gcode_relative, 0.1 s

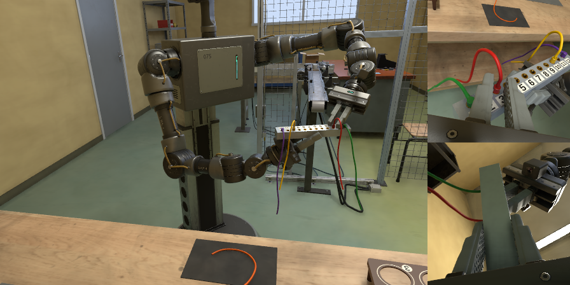R 597 23 180, 54 65 54, -84 49 25, 30. L 633 66 213, 18 -82 -54, -94 -31 17, 14. Camera 1152 -674 494, -80 48 -36, 54 84 -5

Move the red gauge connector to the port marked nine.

T1 G91 G1 X0.0 Y0.0 Z0.0 A0.0 B0.0 C0.0 S0.0
T2 G91 G1 X0.8 Y-0.1 Z-0.6 A0.0 B0.0 C0.0 S0.0
